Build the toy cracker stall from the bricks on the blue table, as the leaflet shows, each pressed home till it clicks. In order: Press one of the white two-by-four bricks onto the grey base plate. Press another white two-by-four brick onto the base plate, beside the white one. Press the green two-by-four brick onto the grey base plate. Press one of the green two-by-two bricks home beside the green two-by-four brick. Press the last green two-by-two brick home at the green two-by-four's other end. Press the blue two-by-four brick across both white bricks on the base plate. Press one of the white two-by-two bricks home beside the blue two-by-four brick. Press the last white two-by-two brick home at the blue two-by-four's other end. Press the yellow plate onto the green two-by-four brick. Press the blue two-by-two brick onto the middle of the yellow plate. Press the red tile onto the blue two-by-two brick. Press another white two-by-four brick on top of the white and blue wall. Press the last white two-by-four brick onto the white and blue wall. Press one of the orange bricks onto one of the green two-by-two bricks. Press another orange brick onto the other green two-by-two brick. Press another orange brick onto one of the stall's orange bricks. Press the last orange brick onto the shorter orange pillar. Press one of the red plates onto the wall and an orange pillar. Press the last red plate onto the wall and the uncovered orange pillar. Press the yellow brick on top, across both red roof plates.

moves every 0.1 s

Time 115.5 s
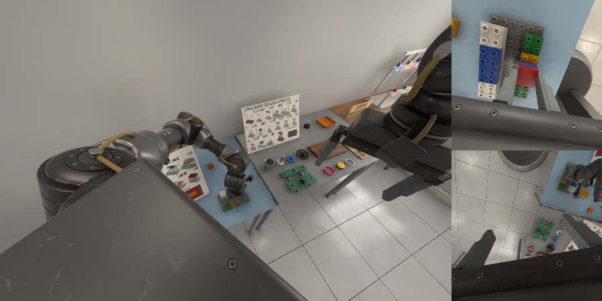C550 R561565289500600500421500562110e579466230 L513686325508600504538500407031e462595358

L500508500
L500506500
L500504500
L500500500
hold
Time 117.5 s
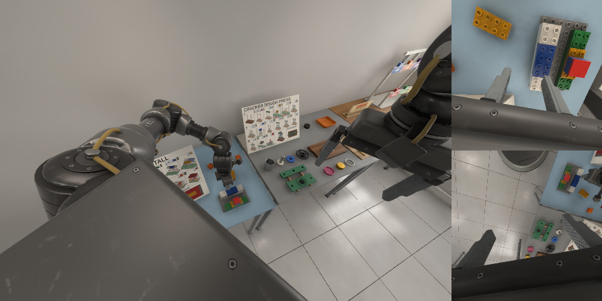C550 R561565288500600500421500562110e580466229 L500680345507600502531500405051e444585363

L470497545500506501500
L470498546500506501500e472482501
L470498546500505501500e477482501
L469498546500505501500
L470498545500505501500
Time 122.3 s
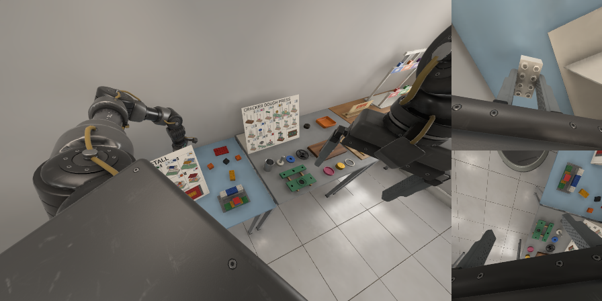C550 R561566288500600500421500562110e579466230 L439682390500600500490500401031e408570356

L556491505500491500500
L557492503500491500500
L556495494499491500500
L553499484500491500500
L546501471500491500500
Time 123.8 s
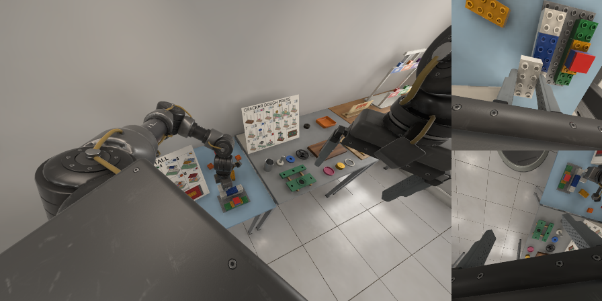C550 R561565288500600500421500562110e579466230 L498682340500600500536500407031e446586363

L510503482500497500500
L505502491
hold
hold
hold
L500504499500499500500
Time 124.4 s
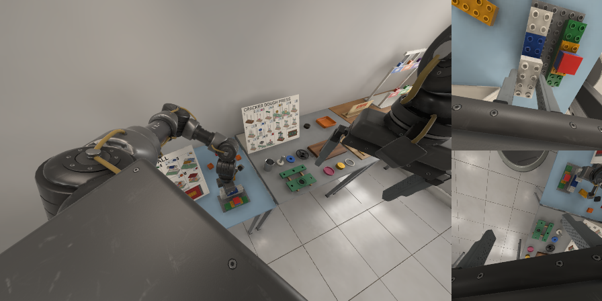C550 R561565288500600500421500562110e579466229 L500683337500600500537500407031e450588362

L500507499501499500500
L500506499
L500504500
L500504500
L500504500
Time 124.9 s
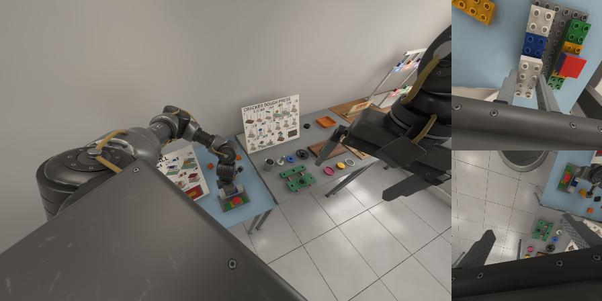C550 R561565288500600500421500562110e579466230 L500686337500600501538500408031e451590361

L500506500
L500509500
L500512500
L500512500
L500505500
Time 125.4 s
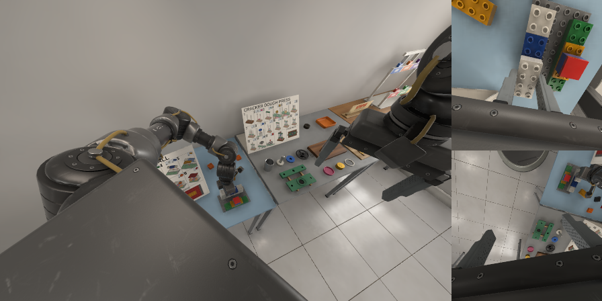C550 R561565289500600500421500562110e580466230 L500687337500600501538501408031e451591362

L499500500
L499499500
hold
L500499499
hold
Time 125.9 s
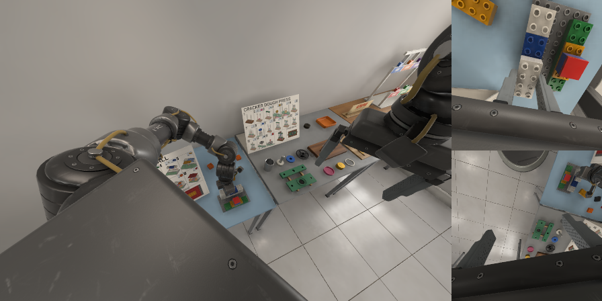C550 R561565288500600500421500562110e579466229 L500687337500600501538500408031e450591361

hold
hold
L500500500500500500513
hold
hold
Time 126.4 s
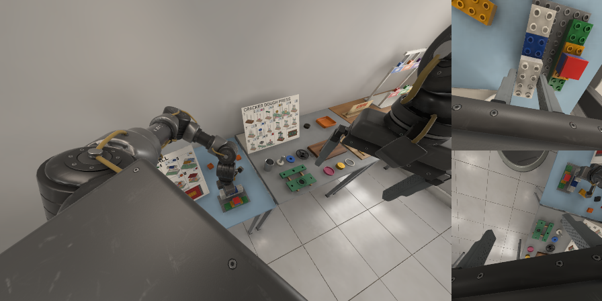C550 R561565288500600500421500562110e579466229 L500687337500600501538501408042e451591361

hold
L499495499
L497488498
L487483493500498500500
L473483486500494500500
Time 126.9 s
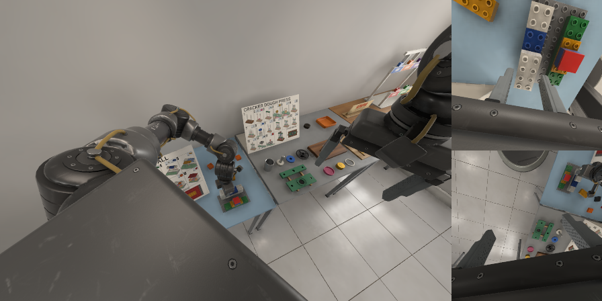C550 R561565288500600500421500562110e579466229 L497683335500600501539501408044e448589362

L461488480500490500507
L453496475500487500500
L449501473499486500500
L449504473499487500500
L449505474500487500500e456500487
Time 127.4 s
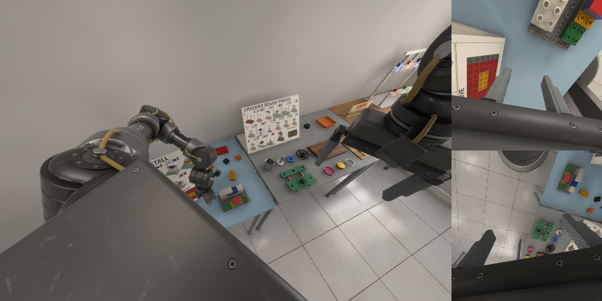C550 R561565288500600500421500562110e579466229 L474680323500600500558500419051e429589358

L449505473500487500500
L450504473500487500500
L450504473500487500500
L450504473499487500500
L449504473499486500500
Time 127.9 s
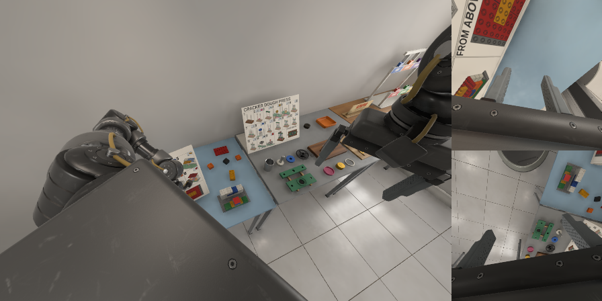C550 R561565288500600500421500562110e579466229 L447683308500600500576500435051e401586347

L450504474500486499500
L449504474500487499500
L449504475500487500500
L450504475501487500500
L450504475501487499500
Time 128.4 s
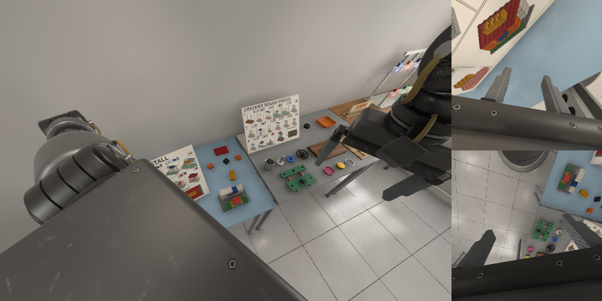C550 R561565289500600500421500562110e580466230 L423685295499600499589500454051e382576333

L449504475501487499500
L450505474501487499500
L450505473500487499500e495507489
L450505473500487500500e495509488
L450505475500487500500e494510485
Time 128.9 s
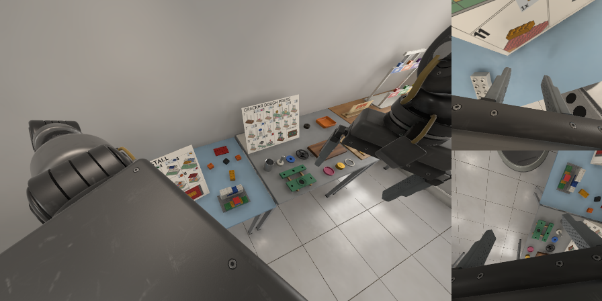C550 R561565289500600500421500562110e579466230 L396687281500600500597500477051e377577326

L452504474500487500500e493511483
L458503477500488500500e495512484
L466503481500491501500
L475502487500494501500
L485501492500496500500
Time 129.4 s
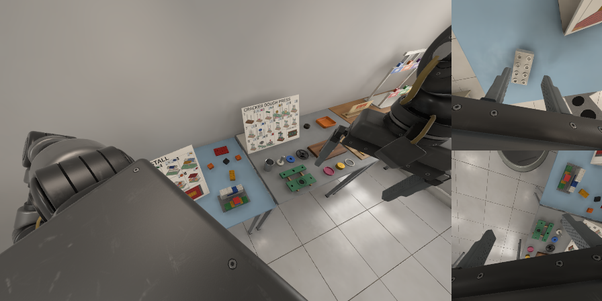C550 R561565289500600500421500562110e580466230 L374689270500600500600500497051e374582319

hold
hold
hold
hold
L501507502
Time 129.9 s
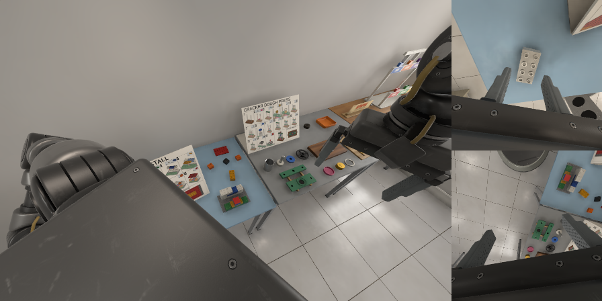C550 R561565288500600500421500562110e579466230 L372689268500600500600500499051e374583318

L501514504501500501500
L501519503
L500518502500500500466
L500514500
L500507500
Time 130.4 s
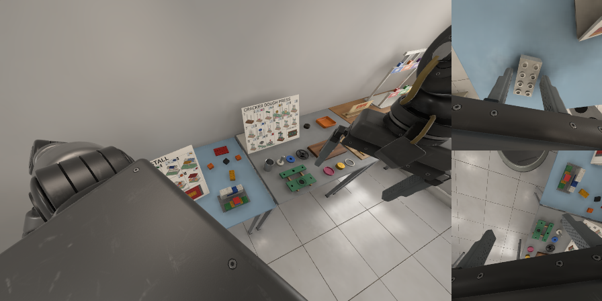C550 R561565288500600500421500562110e579466230 L372698269500600500600500499038e375587316

hold
hold
L500501500
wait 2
L501493500
L503483501
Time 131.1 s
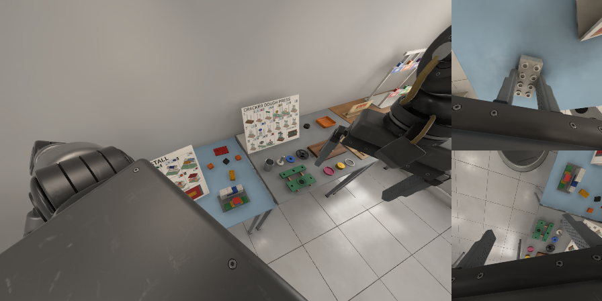C550 R561565288500600500421500562110e579466230 L372697270500600500600500499031e375587316

L510471505500503500500
L521466510500507500500
L533471517500510500500
L544481522500511500500
L549490524500512500500
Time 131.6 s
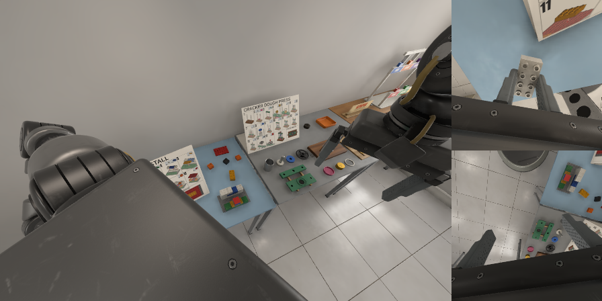C550 R561565289500600500421500562110e579466230 L385683276499600500599501487031e374575324

L551495525500512499500
L551497526500512499500
L551497526500512500500
L551497525500512500500
L551498524499511500500
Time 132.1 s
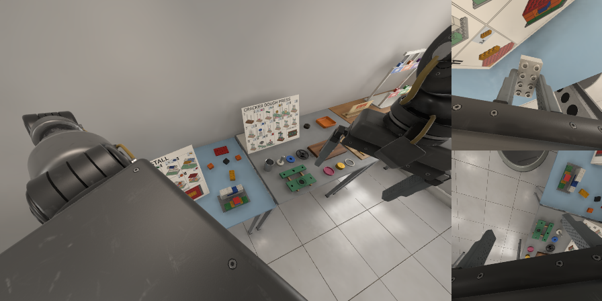C550 R561565288500600500421500562110e579466230 L412681290499600501594501465031e378572330

L551498524499511499500
L551497525499511499500e521511520
L549497524499511500500e531519525
L548497525500512501500
L548498525500512501500
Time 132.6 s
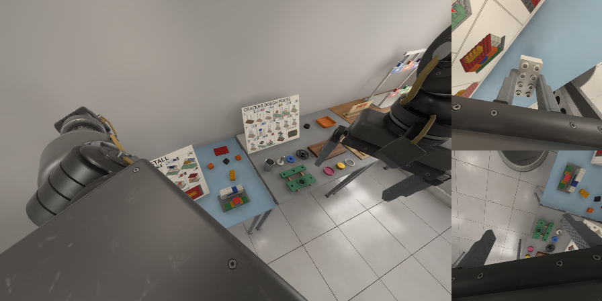C550 R561565288500600500421500562110e579466230 L438680303501600500584499446031e391579341

L549498525500511501500
L549498526500511502500
L549498526500512502500
L550498525500512501500e559506524
L549499524500511501500
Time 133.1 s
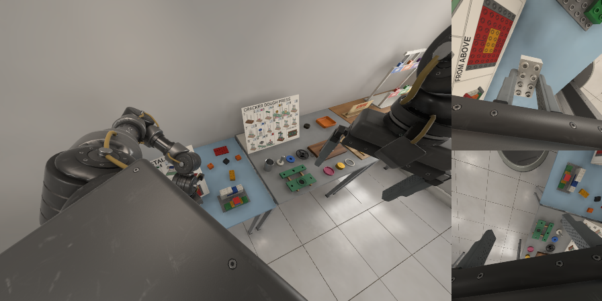C550 R561565288500600500421500562110e579466230 L464678317500600500571500429031e420588356

L550498525500512501500
L551497525500512500500
L550497524500511500500
L550498524500511500500e545489510
L551498525500512500500e546484510
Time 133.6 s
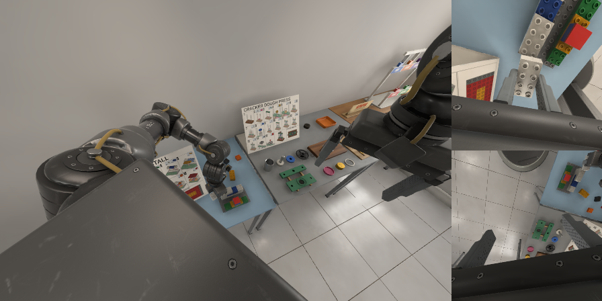C550 R561565288500600500421500562110e579466230 L491677330499600500555500416031e445586363

L551497526500512500500
L546499523500511500500
L540502519500509499500
L528506514500506499500
L518508509
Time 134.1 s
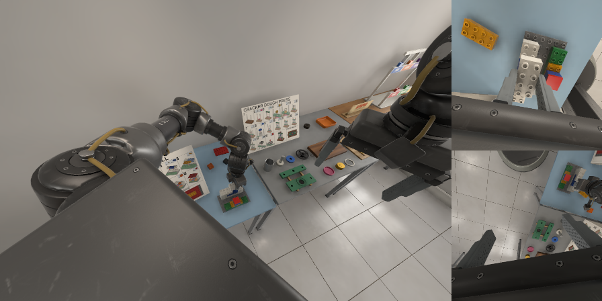C550 R561566288500600500421500562110e579466230 L513678342499600500539500408031e462583363

L508506504
hold
hold
hold
hold
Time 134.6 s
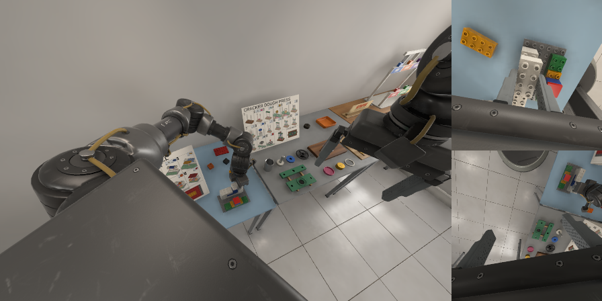C550 R561565288500600500421500562110e579466230 L515680343500600500539500408031e464584363

L500505500500501500500
L500509500
L500511499
L499510500
L499509500
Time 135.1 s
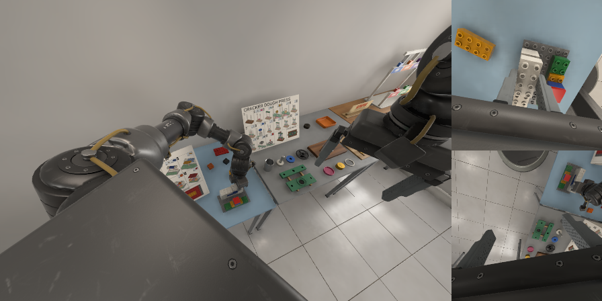C550 R561565288500600500421500562110e579466230 L515684343500600500538500407031e464586362

L499507500
L499505499
L500505499
L500506500
L500510500
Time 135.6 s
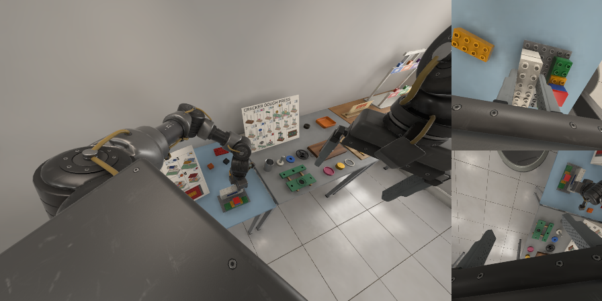C550 R561565289500600500421500562110e580466230 L515686343500600500538500407031e465588362

L500512500
L500512500
L500506500
L500501500500500500500
L500500500
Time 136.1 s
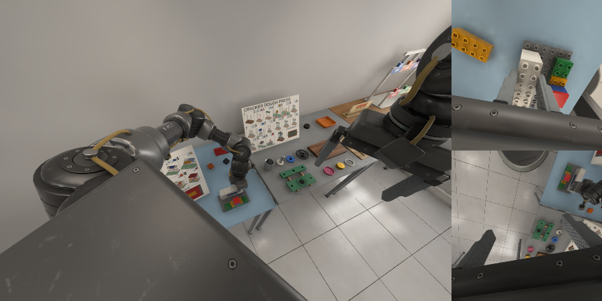C550 R561566288500600500421500562110e579466230 L515687343500600500538500407031e465588361

hold
hold
L500500500500500500514
hold
L500500500
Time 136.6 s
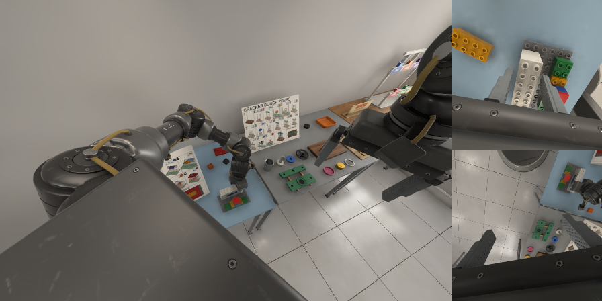C550 R561565289500600500421500562110e579466230 L515687343500600500538500407045e464588361

hold
L500498500
L499491500
L497483503
L487481513
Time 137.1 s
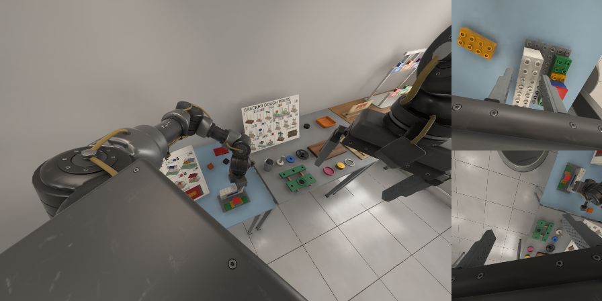C550 R561565289500600500421500562110e579466230 L514682344500600501538500407045e463586362

L475485525500500500506
L465491535
L461496538e459484506
L459498540e459484504
L460497541
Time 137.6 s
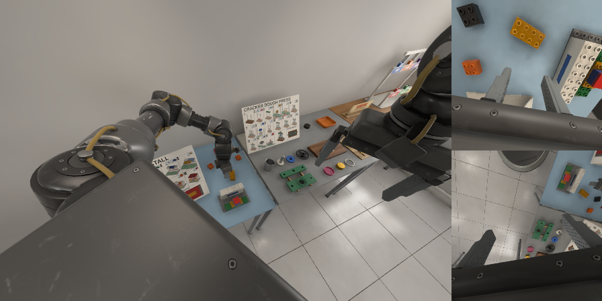C550 R561565288500600500421500562110e580466229 L495678362500600500538500407051e445578365

L460497540
L460497541500500499500
L459497540
L458497539
L457498537
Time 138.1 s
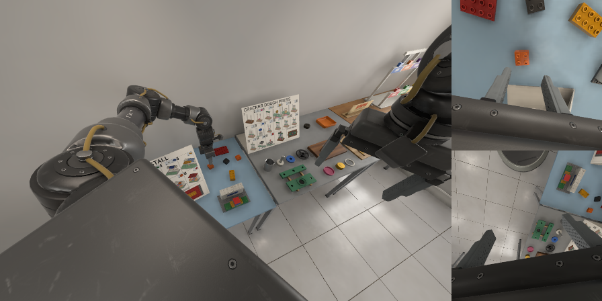C550 R561565288500600500421500562110e580466229 L473677383501600500538500407051e428572364

L455498533
L450499521501501500500
L446501508501501499500
L444502494
L446503485501500499500
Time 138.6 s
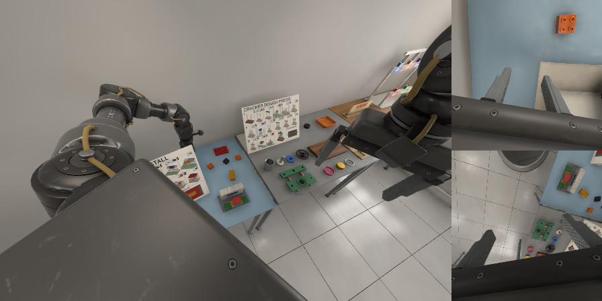C550 R561565288500600500421500562110e579466229 L445677389502600501537500407051e411569358

L448503478501500499500
L450504474
L451505471500500499500
L452505471500500498500
L450504471
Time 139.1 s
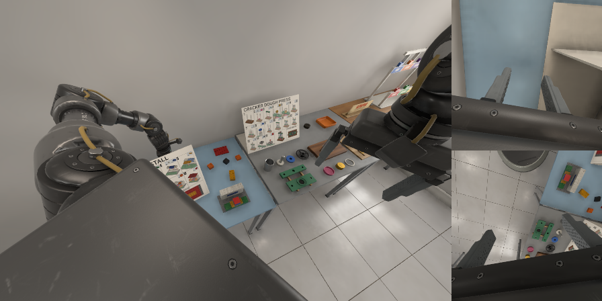C550 R561565288500600500421500562110e579466229 L419680375504600501536500407051e390563346

L451504472501501499500
L451505472501501499500
L451505472
L450504472500500499500
L450504472500500498500
